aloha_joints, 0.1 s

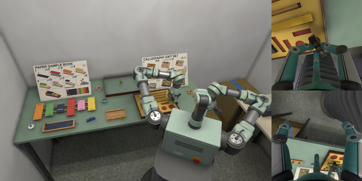R joints 97 28 -83 125 -118 117 130, 371 -81 109, 0 0 -100, -32 95 0, 142, tips 0 -82 147, 71 41 147, -71 41 147. L joints 106 40 -102 116 -111 100 6, 441 170 83, 0 0 -100, 79 -61 0, 19, tips 0 21 146, 12 -9 144, -13 -9 145. Torso joints 267. Base. Camera -673 73 1159, 69 26 -67, 37 -93 1
[1.847, 0.693, -1.776, 2.016, -1.938, 1.749, 0.097, 0.13, 0.000, 0.021, 0.146, 0.012, -0.009, 0.144, -0.013, -0.009, 0.145, 1.690, 0.480, -1.440, 2.175, -2.066, 2.042, 2.270, 1.00, 0.000, -0.082, 0.147, 0.071, 0.041, 0.147, -0.071, 0.041, 0.147, 0.267, 0.000, 0.000, 0.000]

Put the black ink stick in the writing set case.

[1.896, 0.889, -1.821, 2.160, -1.939, 1.762, -0.079, 0.03, 0.000, 0.016, 0.144, 0.010, -0.007, 0.143, -0.012, -0.007, 0.144, 1.691, 0.480, -1.441, 2.174, -2.066, 2.042, 2.270, 1.00, 0.000, -0.082, 0.147, 0.071, 0.041, 0.147, -0.071, 0.041, 0.147, 0.267, 0.000, 0.000, 0.000]
